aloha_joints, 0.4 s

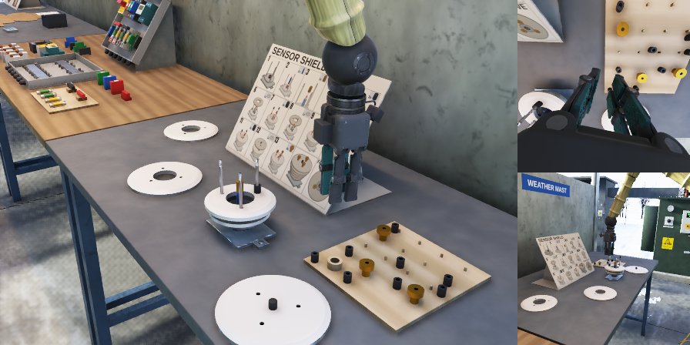R joints 129 18 -20 104 12 -24 4, 652 -527 128, 0 1 -100, -68 -74 -1, 24. Torso joints 775. Camera -137 -812 555, 78 44 -43, 49 -87 0
[2.257, 0.322, -0.354, 1.817, 0.218, -0.416, 0.074, 0.21, 0.775]

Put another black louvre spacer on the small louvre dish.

[2.171, 0.460, -0.395, 1.662, 0.202, -0.447, 0.041, 0.21, 0.775]
